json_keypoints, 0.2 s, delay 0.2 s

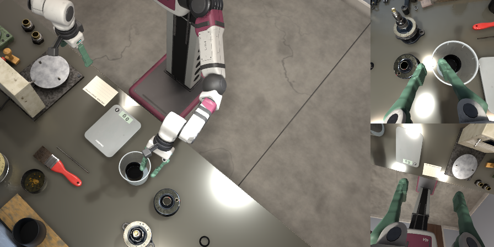R 527 17 1249, 0 0 -100, 0 -100 0, 100. L 625 422 1038, 64 5 -77, 16 -98 8, 28. Camera 849 693 2321, -32 -21 -92, -65 76 5
{"right": {"points": [527.1, 17.4, 1368.6, 527.1, 77.4, 1248.6, 527.1, -42.6, 1248.6]}, "left": {"points": [548.3, 416.7, 1130.1, 628.7, 398.7, 1039.6, 620.9, 446.0, 1036.0]}}

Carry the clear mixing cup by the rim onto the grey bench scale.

{"right": {"points": [527.1, 17.7, 1368.6, 527.1, 77.7, 1248.5, 527.1, -42.3, 1248.6]}, "left": {"points": [556.4, 418.4, 1100.6, 636.7, 400.3, 1010.0, 628.9, 447.6, 1006.4]}}
